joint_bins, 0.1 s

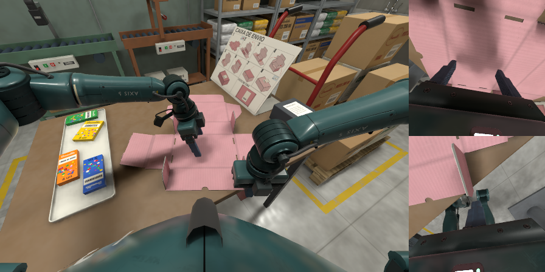R joints 105 38 -116 135 -94 70 -85, 296 -123 40, 1 0 -100, 2 -100 0, 0. L joints 93 24 -103 92 -81 65 -28, 472 20 48, -1 -26 -97, 100 -4 0, 90. Torso joints 321. Base. Head 0 46. Camera 110 0 450, 70 0 -72, 0 -100 0

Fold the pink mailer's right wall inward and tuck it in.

128 128 128 128 128 128 128 0 128 127 128 127 128 128 130 209 128 128 128 128 128 128
